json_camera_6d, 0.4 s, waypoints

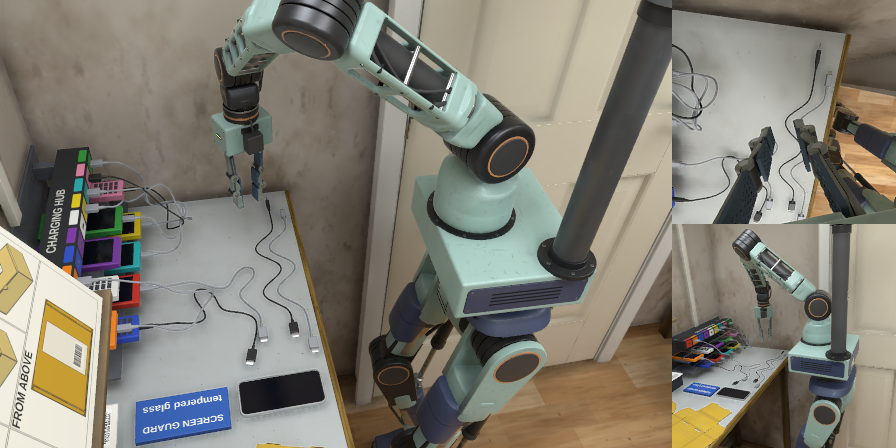R -176 -61 1240, -4 74 67, 82 -36 44, 30. Base. Camera 929, 3 -74 -67
{"arm": {"position": [-0.176, -0.061, 1.240], "rotation": [-0.568, -0.566, 0.598, 0.822, -0.359, 0.442], "gripper": 0.030}, "base": [0.000, 0.000, 0.000]}

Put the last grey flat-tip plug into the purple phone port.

{"arm": {"position": [-0.117, -0.057, 1.328], "rotation": [-0.187, -0.663, 0.725, 0.982, -0.106, 0.157], "gripper": 0.030}, "base": [0.000, 0.000, 0.000]}
